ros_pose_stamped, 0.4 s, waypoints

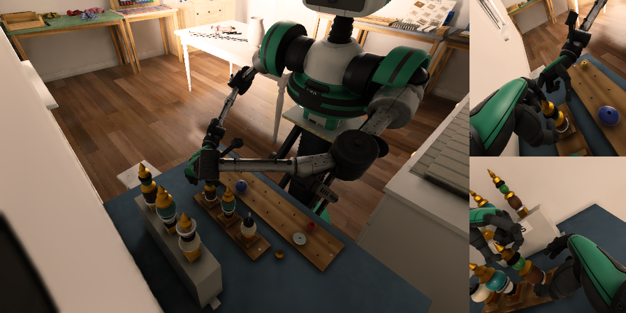R 480 -132 82, 32 88 -34, 94 -35 -1, 57, tips 15 11 125, 24 83 125, 6 82 125, -10 40 66, -21 39 60. L 496 -79 135, -27 -4 -96, 1 100 -4, 21, tips 17 -22 107, 17 -72 108, 6 -44 72, -10 -40 63, -21 -39 57. Base. Camera 797 381 702, -50 -56 -66, -75 66 1
right_pose: {position: {x: 0.4795, y: -0.1322, z: 0.0820}, orientation: {x: -0.673, y: -0.466, z: -0.470, w: 0.331}}
right_gripper: {position: 0.0569}
right_thumb: {thumb_x: 0.0154, thumb_y: 0.0107, thumb_z: 0.1246}
right_index: {index_x: 0.0240, index_y: 0.0827, index_z: 0.1251}
right_middle: {middle_x: 0.0065, middle_y: 0.0825, middle_z: 0.1254}
right_ring: {ring_x: -0.0101, ring_y: 0.0399, ring_z: 0.0658}
right_little: {little_x: -0.0212, little_y: 0.0388, little_z: 0.0599}
left_pose: {position: {x: 0.4963, y: -0.0790, z: 0.1348}, orientation: {x: -0.010, y: -0.991, z: 0.020, w: 0.136}}
left_gripper: {position: 0.0209}
left_thumb: {thumb_x: 0.0169, thumb_y: -0.0219, thumb_z: 0.1069}
left_index: {index_x: 0.0168, index_y: -0.0720, index_z: 0.1077}
left_middle: {middle_x: 0.0062, middle_y: -0.0437, middle_z: 0.0723}
left_ring: {ring_x: -0.0098, ring_y: -0.0400, ring_z: 0.0634}
left_little: {little_x: -0.0214, little_y: -0.0393, little_z: 0.0573}
base: {forward: 0.0000, left: 0.0000, turn_left: 0.000}

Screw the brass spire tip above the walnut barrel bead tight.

right_pose: {position: {x: 0.4794, y: -0.1322, z: 0.0820}, orientation: {x: -0.673, y: -0.466, z: -0.470, w: 0.331}}
right_gripper: {position: 0.0570}
right_thumb: {thumb_x: 0.0153, thumb_y: 0.0104, thumb_z: 0.1246}
right_middle: {middle_x: 0.0065, middle_y: 0.0826, middle_z: 0.1254}
right_ring: {ring_x: -0.0102, ring_y: 0.0400, ring_z: 0.0656}
right_little: {little_x: -0.0209, little_y: 0.0387, little_z: 0.0598}
left_pose: {position: {x: 0.4963, y: -0.0795, z: 0.1350}, orientation: {x: 0.161, y: -0.977, z: 0.041, w: 0.130}}
left_gripper: {position: 0.0206}
left_thumb: {thumb_x: 0.0169, thumb_y: -0.0220, thumb_z: 0.1068}
left_index: {index_x: 0.0169, index_y: -0.0719, index_z: 0.1077}
left_middle: {middle_x: 0.0062, middle_y: -0.0437, middle_z: 0.0743}
left_ring: {ring_x: -0.0099, ring_y: -0.0401, ring_z: 0.0654}
left_little: {little_x: -0.0214, little_y: -0.0393, little_z: 0.0593}
base: {forward: 0.0002, left: 0.0000, turn_left: 0.000}
